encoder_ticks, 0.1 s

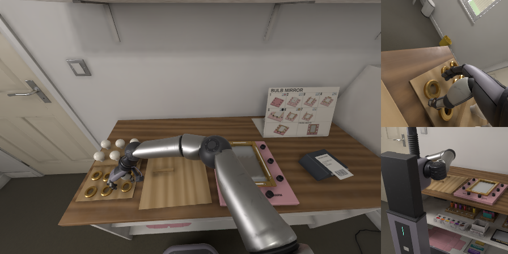R joints 96 -10 68 72 -51 -40 -43, 384 273 43, 0 0 -100, -28 96 0, 58, tips 13 4 104, 20 75 106, 5 75 105, -8 34 55. Torso joints 701. Base. Head -3 43. Camera 134 -4 599, 73 -4 -68, -5 -100 0
3137,1932,2827,2864,1467,1595,1555,58,13,4,104,20,75,106,5,75,105,-8,34,55,701,0,0,2048,2015,2536

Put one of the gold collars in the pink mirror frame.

3139,1934,2823,2868,1469,1600,1554,58,13,4,105,20,75,106,5,75,105,-8,34,55,701,0,0,2048,2015,2536
